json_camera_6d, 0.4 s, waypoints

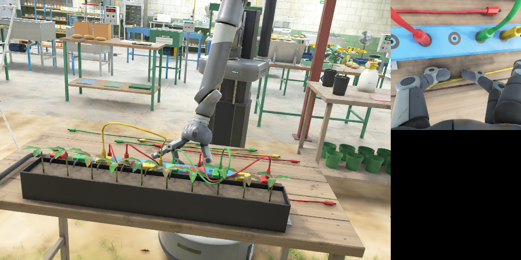R -31 143 1255, -28 96 2, -95 -28 14, 24, tips 0 -24 157, 30 125 157, 0 22 160, -30 125 156. Base. Camera 572, 9 -94 -34
{"arm": {"position": [-0.031, 0.143, 1.255], "rotation": [-0.144, -0.017, -0.989, -0.948, -0.283, 0.143], "gripper": 0.024, "thumb": [0.000, -0.024, 0.157], "index": [0.030, 0.125, 0.157], "middle": [0.000, 0.022, 0.160], "ring": [-0.030, 0.125, 0.156]}, "base": [0.000, 0.000, 0.000]}

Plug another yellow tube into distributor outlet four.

{"arm": {"position": [-0.035, 0.112, 1.289], "rotation": [-0.184, 0.020, -0.983, -0.941, -0.291, 0.171], "gripper": 0.024, "thumb": [0.000, -0.025, 0.158], "index": [0.030, 0.124, 0.157], "middle": [0.000, 0.023, 0.160], "ring": [-0.030, 0.126, 0.156]}, "base": [0.000, 0.000, 0.000]}
